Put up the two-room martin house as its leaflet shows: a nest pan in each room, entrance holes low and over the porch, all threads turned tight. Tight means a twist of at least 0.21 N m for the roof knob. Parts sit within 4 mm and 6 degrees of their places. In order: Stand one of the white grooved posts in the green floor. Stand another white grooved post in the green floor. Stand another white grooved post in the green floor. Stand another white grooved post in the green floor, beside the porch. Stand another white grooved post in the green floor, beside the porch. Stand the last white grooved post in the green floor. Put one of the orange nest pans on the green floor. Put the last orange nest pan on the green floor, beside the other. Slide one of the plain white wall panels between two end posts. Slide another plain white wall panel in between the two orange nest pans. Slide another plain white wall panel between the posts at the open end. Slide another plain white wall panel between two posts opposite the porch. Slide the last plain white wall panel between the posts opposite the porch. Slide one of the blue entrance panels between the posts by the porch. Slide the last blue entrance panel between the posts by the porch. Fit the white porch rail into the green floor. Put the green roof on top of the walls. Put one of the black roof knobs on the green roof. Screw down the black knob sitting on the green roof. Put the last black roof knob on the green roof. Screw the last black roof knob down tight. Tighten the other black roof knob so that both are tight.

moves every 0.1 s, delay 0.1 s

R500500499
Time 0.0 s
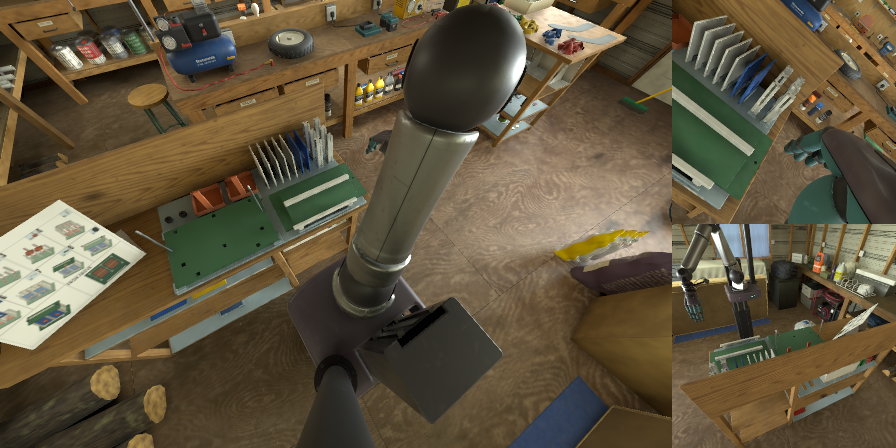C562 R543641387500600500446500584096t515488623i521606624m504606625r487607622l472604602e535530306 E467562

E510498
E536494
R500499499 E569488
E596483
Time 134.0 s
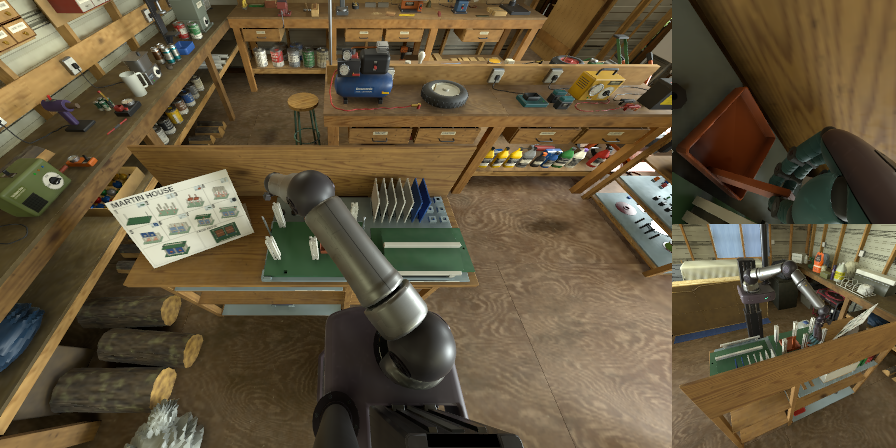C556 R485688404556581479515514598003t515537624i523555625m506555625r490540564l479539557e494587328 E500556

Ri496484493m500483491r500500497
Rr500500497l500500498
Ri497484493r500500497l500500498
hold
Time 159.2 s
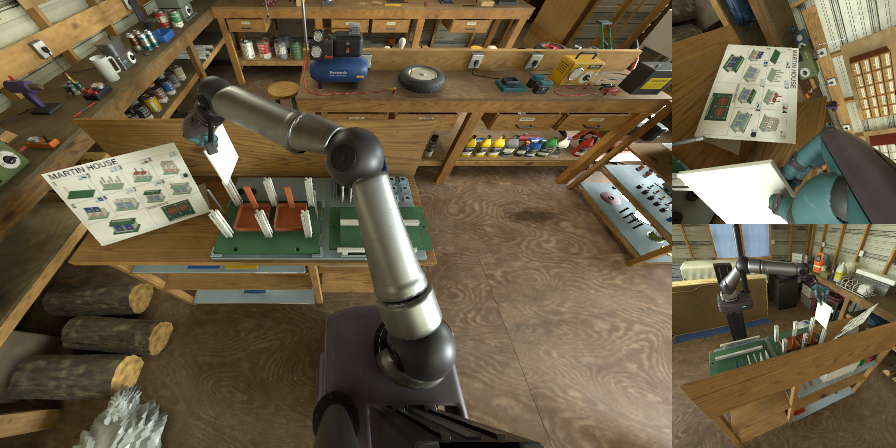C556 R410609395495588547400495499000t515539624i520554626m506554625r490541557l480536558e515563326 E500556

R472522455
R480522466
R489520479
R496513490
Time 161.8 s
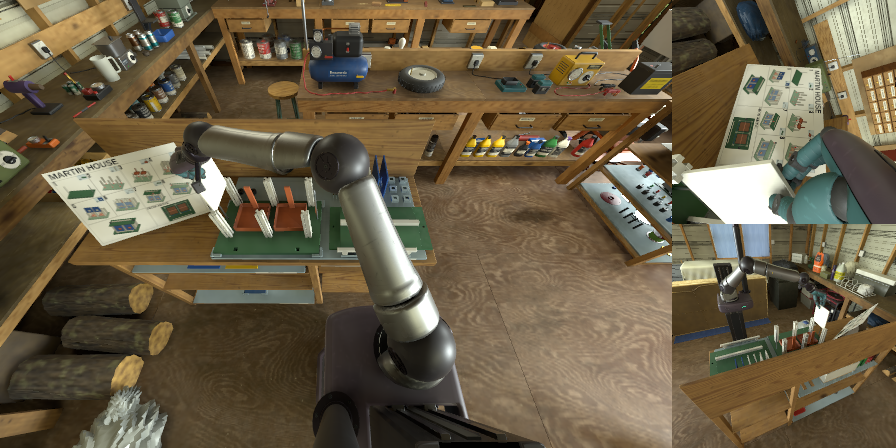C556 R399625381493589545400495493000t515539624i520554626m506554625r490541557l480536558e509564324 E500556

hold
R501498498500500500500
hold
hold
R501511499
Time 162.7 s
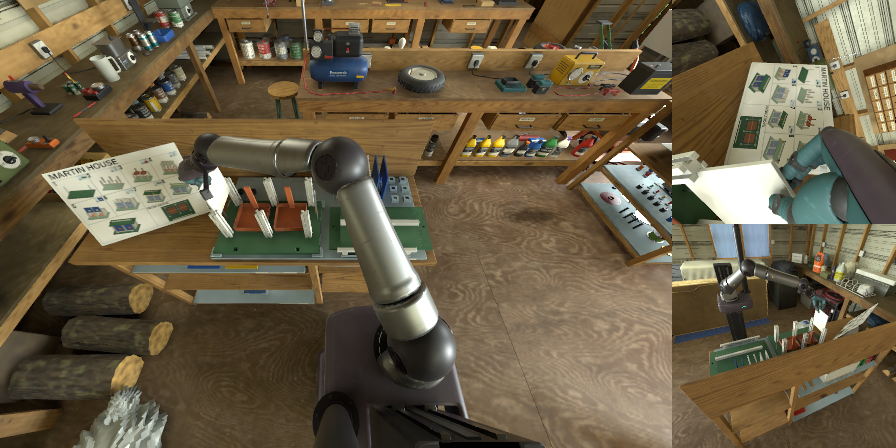C556 R399636382492589544400494493000t515539624i520554626m506554625r490541557l480536558e509567326 E500556

R501553498
R502546498
R501535498
R502525499
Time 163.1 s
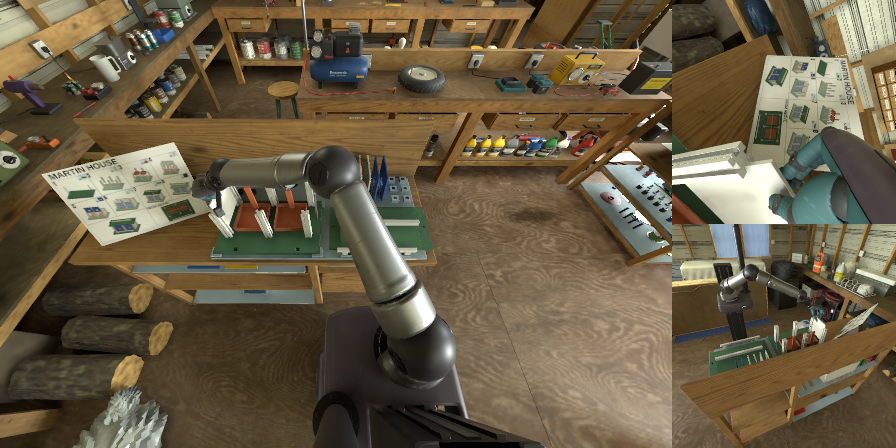C556 R399654382492589544400494493000t515539624i520554626m506554625r490541557l480536558e506573329 E500556

R501518499
R502511499
hold
hold
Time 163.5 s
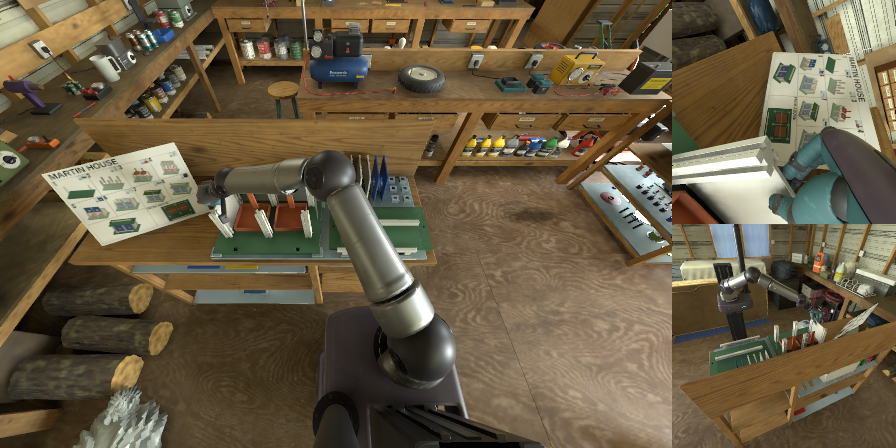C556 R399660382492589544400494493000t515539624i520554626m506554625r490541557l480536558e504577330 E500556

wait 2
Rt502515495i500492497m499494497l500499501
R501500499t500499500i500499500m500499500l500501500
Rt500498500i499502500m500502500l500501500
Rt500496500i499504500m500504500
Rt500494500i499512501m500508500r500500502
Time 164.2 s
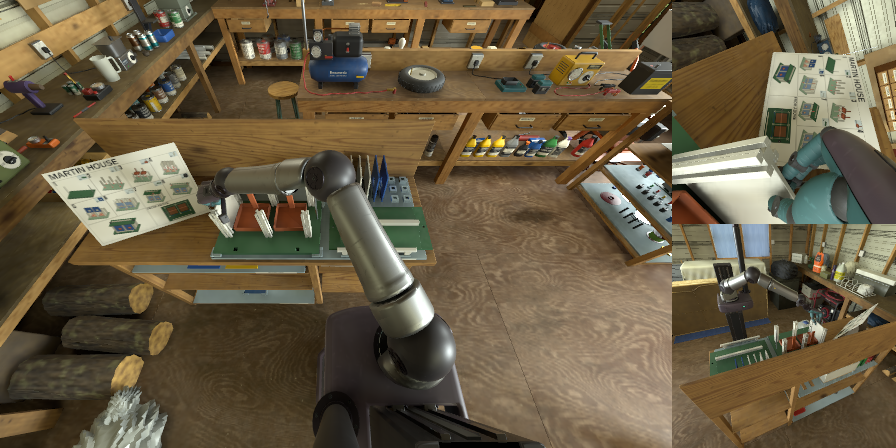C556 R399660382492589544400494493003t515537625i521555627m506554625r490541557l480536558e504577330 E500556

Ri502508499m500506500r500500504l500501501
Rt500498500i503503499r500499503
Ri503499499r499501504l500501500
R501493499i502498500r500500504l500501500
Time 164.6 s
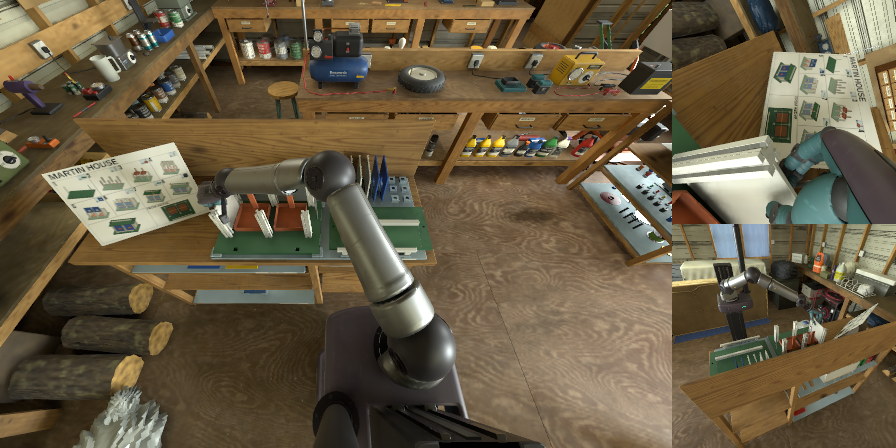C556 R399660382492589544400494493017t515531625i522564626m506562625r490541561l479537559e504577330 E500556

R501483499r500501503
R501469499r500500502l500501501
R501458499r500500502e509487497
R512458503499500500500
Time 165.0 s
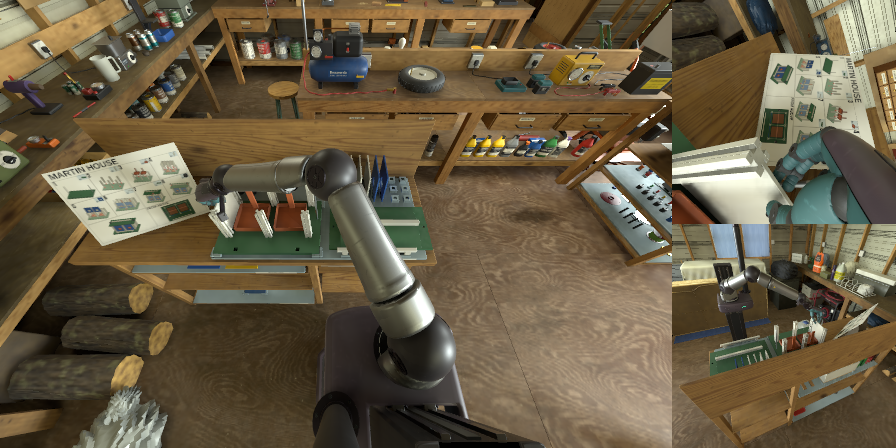C556 R399657382492589544400494493015t515532625i524562626m506562625r490541564l479538559e505575329 E500556

R530469511498501500500r500499501
R549484518497501500500
R560495522497501500500
R563500524497500500500
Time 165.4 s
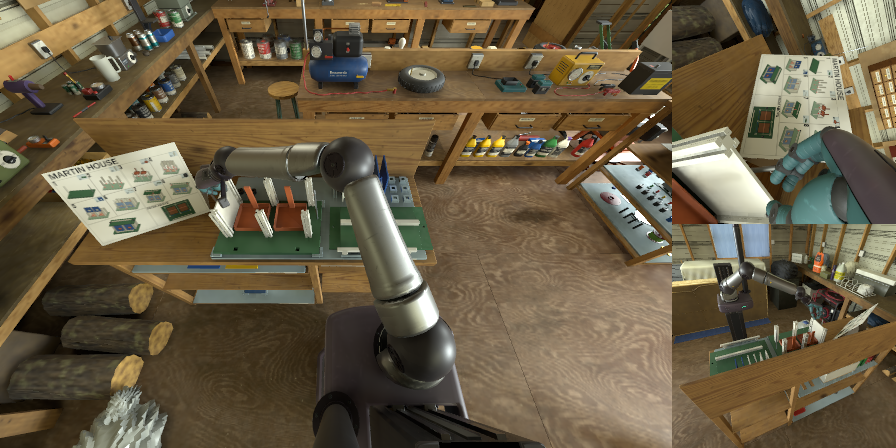C556 R408644385492590543400494494015t515532625i524562626m506562625r490540566l479539560e514569331 E500556

R564502524497500500500
R564503524497501499500
R565503524496501499500
R565503524
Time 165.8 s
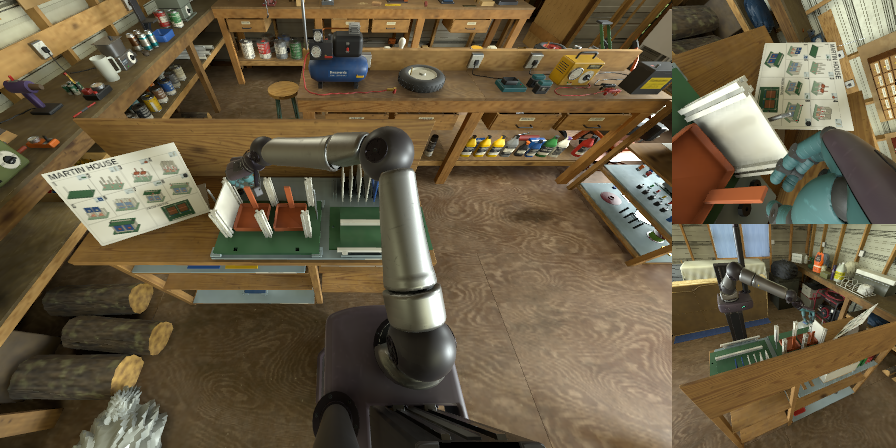C556 R426645393492591540400494495015t515532625i524562626m506562625r490540566l479539560e533568335 E500556

R565503524496500500500
R564502524497501500500
R564502524497501500500
R564503524497501500500
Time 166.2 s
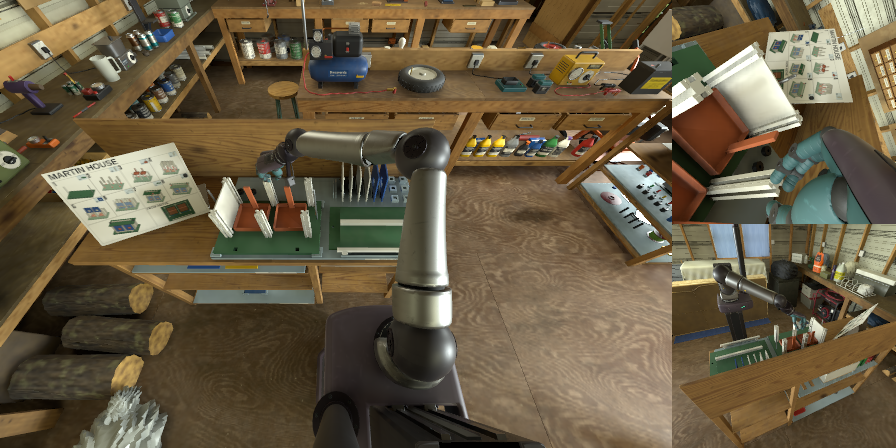C556 R451646402493593536400494496015t515532625i524562626m506562625r490540566l479539560e550571338 E500556

R565503524497500499500
R565503525497500499500
R565502525497501500500e537520500
R565503524496501500500
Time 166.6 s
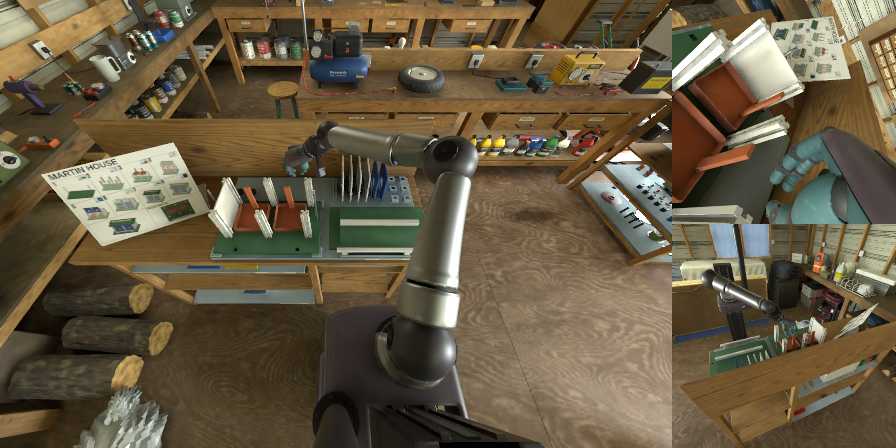C556 R473648411494594533400495497015t515532625i524562626m506562625r490540566l479539560e565576338 E500556

R565503524497501500500
R564503524497501499500
R564503524497501499500
R557507522497501500500
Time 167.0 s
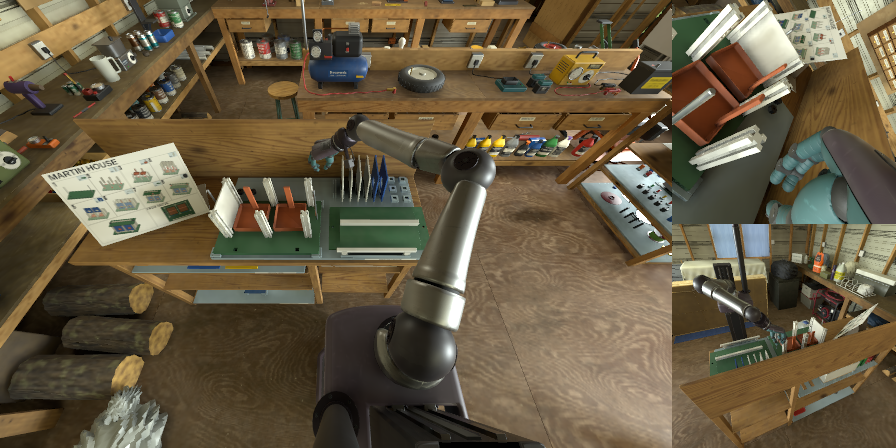C556 R496649419494595530400495498015t515532625i524562626m506562625r490540566l479539560e576582337 E500556

R546516517497500500500
R529524511498500500500
R515528505
R505528501
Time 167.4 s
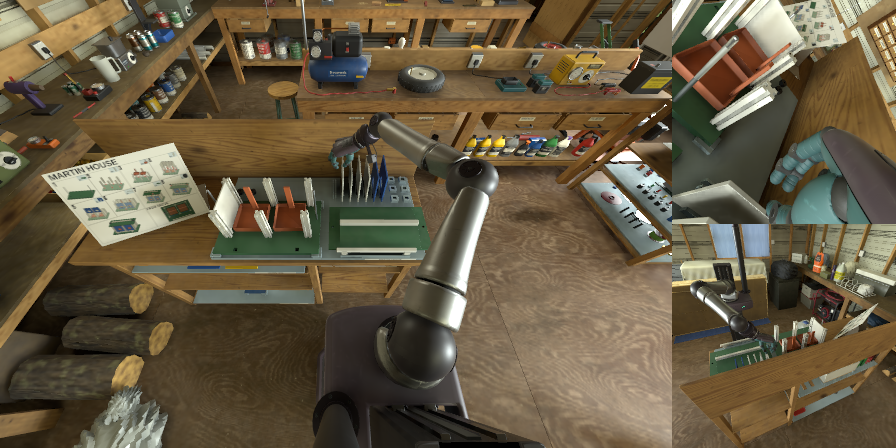C556 R512654426494596526400494499015t515532625i524562626m506562625r490540566l479539560e580589338 E500556

R501525499
R500519498
hold
hold
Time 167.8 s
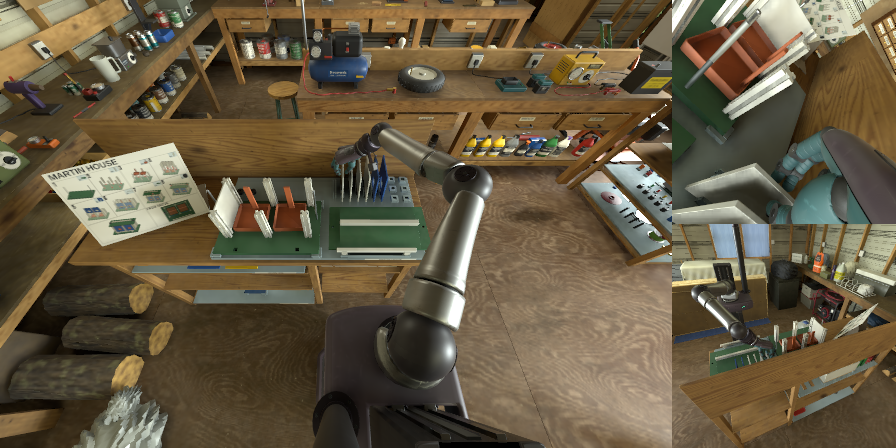C556 R514663426495596526400495499015t515532625i524562626m506562625r490540566l479539560e581594339 E500556

hold
R500499499
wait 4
R499500499
hold
hold
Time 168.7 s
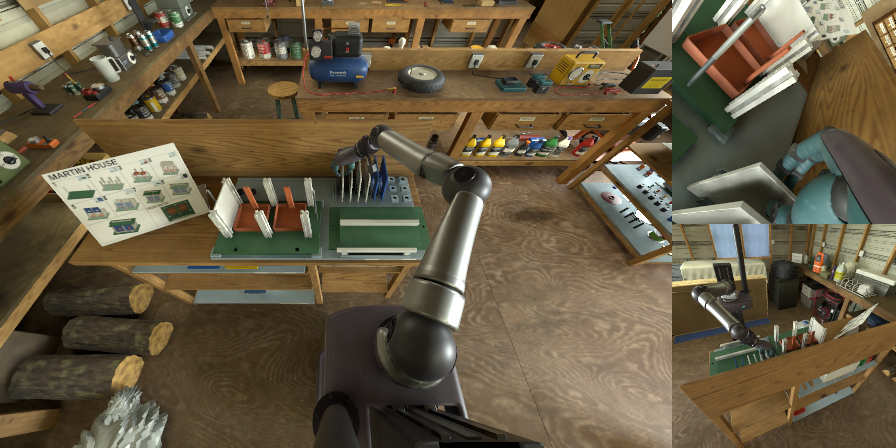C556 R514664426495596526400495499015t515532625i524562626m506562625r490540566l479539560e581594339 E500556

hold
Rt500505500i500494500m500496500
hold
Rt500505500i500493499m500495500
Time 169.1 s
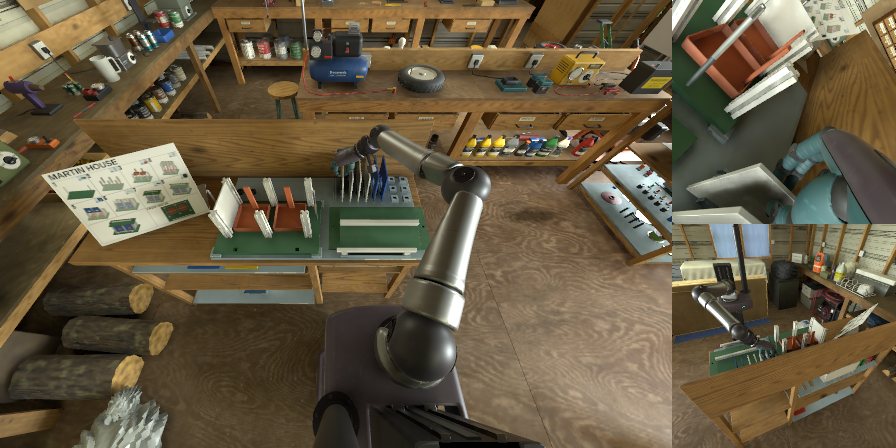C556 R513664426495596526400495499013t515533625i524560626m506561625r490540566l479539560e581594339 E500556

Rt500505500i500493499m500495500
Rt500501500i500496500m500495500
Ri500500499m500495500
Rt501507498i499496499m500498499
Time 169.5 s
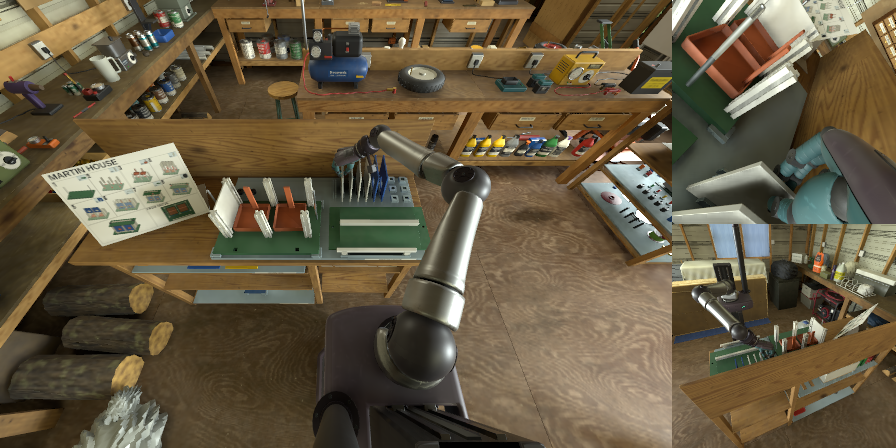C556 R513664426495596526400495499003t515536625i524554626m506556625r490540566l479539560e581594339 E500556

Rt502519494i498491497m500495497r500500498l500501498
Rt503528488i497486495m499491494r500500497l501500497
Rt503530486i496485493m499488493r500500497l501500497
Ri495484493m499487493r500500497l501500497
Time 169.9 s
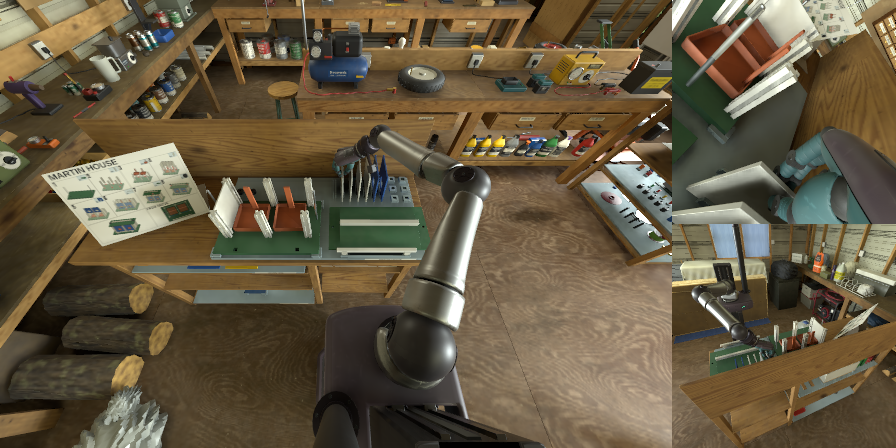C556 R513664426495596526400495499001t515538625i525553626m507554625r490540564l479539558e581594339 E500556

Rr500500497
Rr500500497l500500498
Rr500500497l500500498
hold
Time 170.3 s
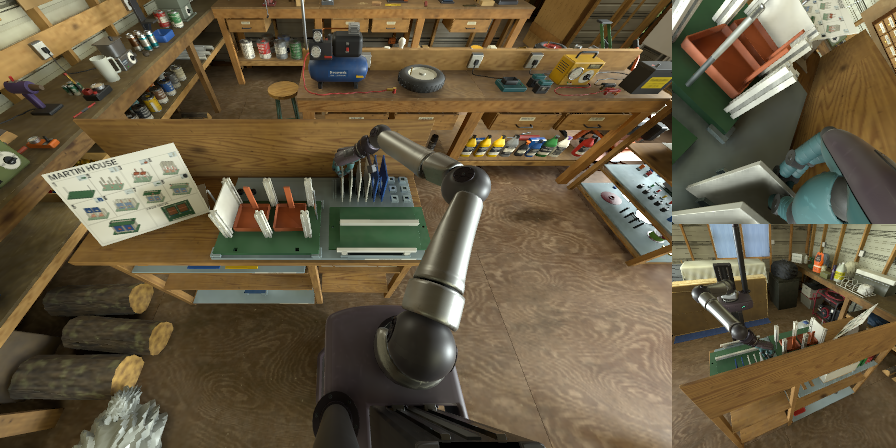C556 R513664426495596526400495499000t516538625i525553626m509554625r490540561l479539555e581594339 E500556

Rt503529487r500501498l500501498
Rl502499503
hold
hold
Rl501499503
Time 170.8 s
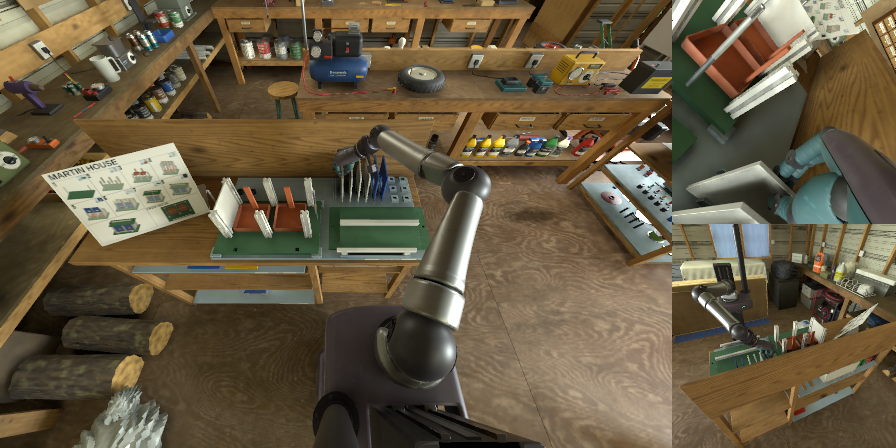C556 R513664426495596526400495499000t516538625i525553626m509554625r491541558l480538556e581594339 E500556

Rl501498502
Rl501498502
Rl502498502
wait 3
R501489498
R500477498
R496462496
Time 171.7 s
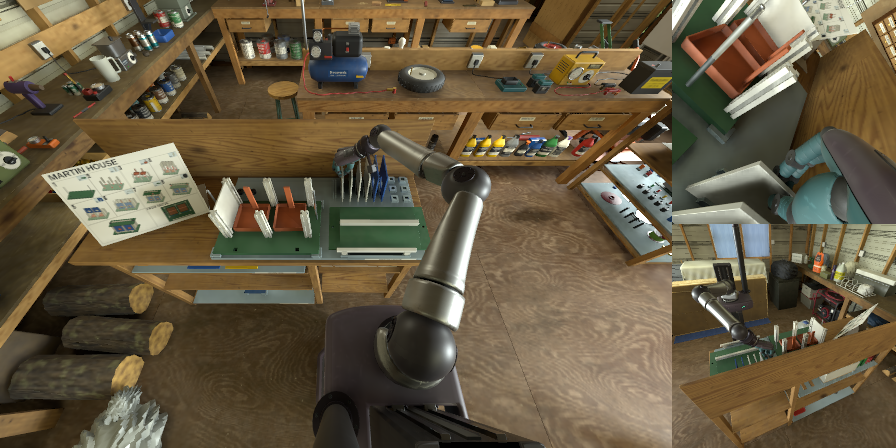C556 R513664426495596526400495499000t516538625i525553626m509554625r491541558l481535559e581594339 E500556

R491453493e497477494
R482448488e495472492
R474447483501500500500e493469491
R468447479e490466489
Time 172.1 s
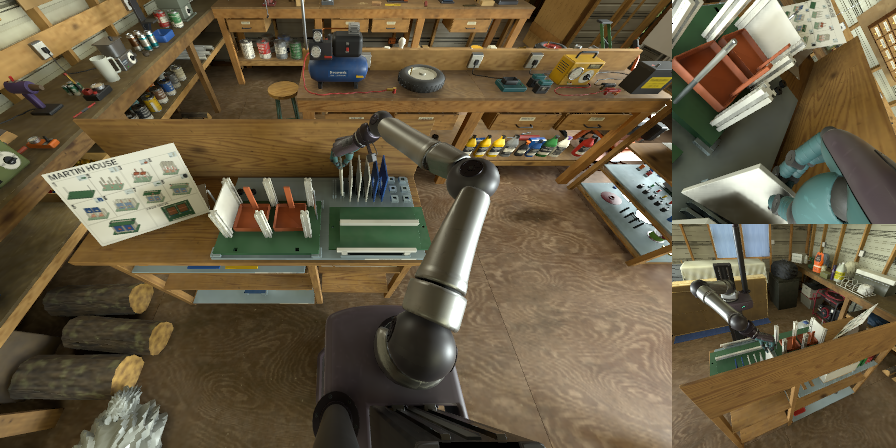C556 R511650425495596526400495499000t515538625i525552626m509554625r491541558l481535559e580586337 E500556

R466447477502500500500e489466488
R466447477
R466448477
R464452475501500500500
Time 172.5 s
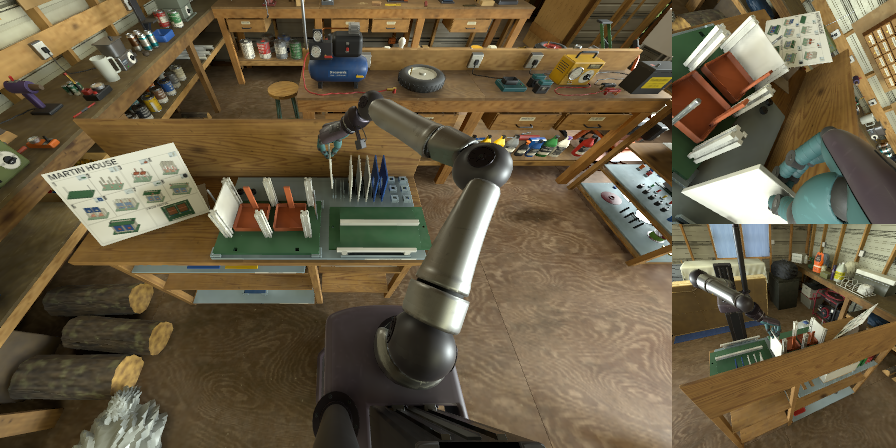C556 R499631418495596528400495499000t515538625i525552626m509554625r491541558l481535559e577574333 E500556

R460456473
R455466470502500500500
R450476467
R447487465
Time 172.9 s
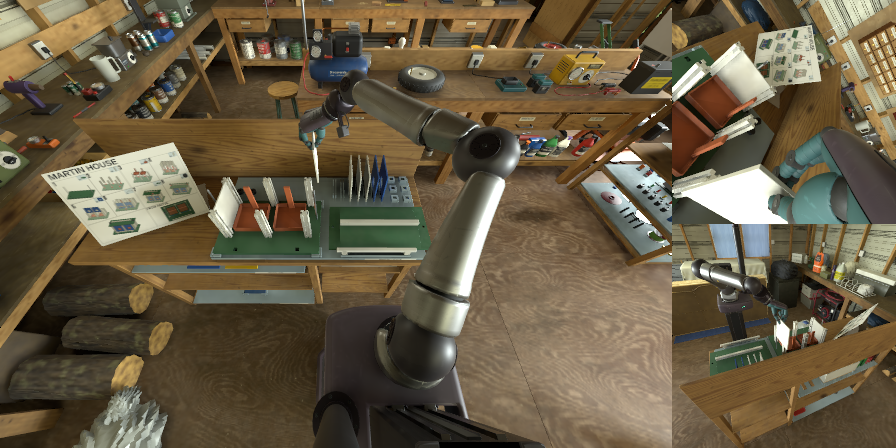C556 R485616409495596529400495499000t515538625i525552626m509554625r491541558l481535559e570563328 E500556

R446495464501500501500
R446500464502500501500
R446503464
R446504464502500500500
